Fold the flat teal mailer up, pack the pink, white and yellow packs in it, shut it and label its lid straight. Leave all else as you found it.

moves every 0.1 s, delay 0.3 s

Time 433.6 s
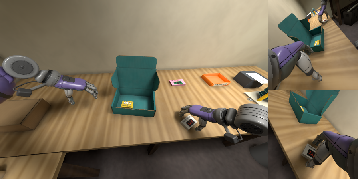C546 R568613300500600500445500584073t515503625i521591625m504591625r488592622e623530228 L436585317500600500408500461090t515506624i521401625m504401625r488400621e375542248 E500546

Rt500504500i500495500m500495500r500495500
Ri500495500m500495500
Rt500503500i500495500m500495500r500495500
Rt500503500i500495500m500495500r500495500
Rt500503500i500495500m500495500r500495500
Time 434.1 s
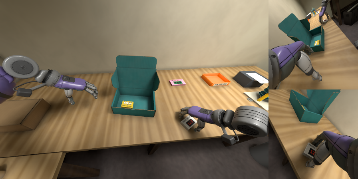C546 R568613300500600500445500584069t515504625i521588625m504588625r488590622e623530229 L436585317500600500408500461090t515506624i521401625m504401625r488400621e375542248 E500546

Rt500504500i500495500m500495500r500495500
Ri500495500m500495500r500495500
Rt500504500i500495500m500495500r500495500
Rt500504500i500495500m500495500r500495500
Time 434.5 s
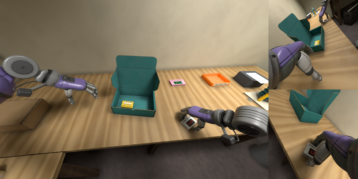C546 R568613300500600500445500584058t515508625i521582625m504582625r488583622e623530229 L436585317500600500408500461090t515506624i521401625m504401625r488400621e375542248 E500546

Rt500504500i500495500m500495500r500495500
Rt500504500i500495500m500495500r500495500
Rt500501500i500499500m500499500r500494500
Rt500506499i500498499m500499499r500495500
